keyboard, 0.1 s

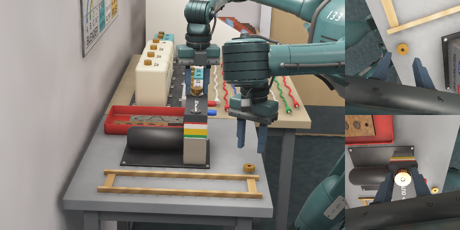R 72 466 1466, 0 100 0, 99 0 14, 36. L 203 555 1298, 0 100 0, -83 0 56, 43. Base. Camera 626, 1 35 94, 100 -1 0

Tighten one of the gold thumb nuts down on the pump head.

R> q12
